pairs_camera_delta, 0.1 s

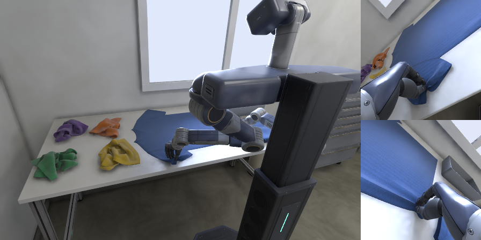R 382 100 1316, -5 88 48, -33 -47 82, 0, tips 15 36 124, 21 50 126, 6 51 125, -13 47 122, -28 49 109. L -25 203 1080, -5 88 48, 33 46 -82, 0, tips 14 -39 124, 22 -49 125, 4 -49 126, -12 -47 122, -28 -49 110. Base. Camera 1491, 4 -89 -46

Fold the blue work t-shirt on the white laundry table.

R: position x=+0 y=+0 z=+1 rotation rx=-0.2 ry=+0.1 rz=+0.0 thumb thumb_x=+7 thumb_y=+44 thumb_z=-26 index index_x=-4 index_y=-25 index_z=-14 middle middle_x=-1 middle_y=-13 middle_z=-7 ring ring_x=+0 ring_y=+0 ring_z=-1 little little_x=+0 little_y=+0 little_z=+0 | L: position x=+0 y=-3 z=-1 rotation rx=-0.1 ry=+0.0 rz=-0.1 thumb thumb_x=+7 thumb_y=-42 thumb_z=-25 index index_x=-5 index_y=+25 index_z=-14 middle middle_x=+1 middle_y=+14 middle_z=-7 ring ring_x=+0 ring_y=+0 ring_z=+0 little little_x=+0 little_y=+0 little_z=+0 | base forward=+0 left=+0 turn_left=+0.0
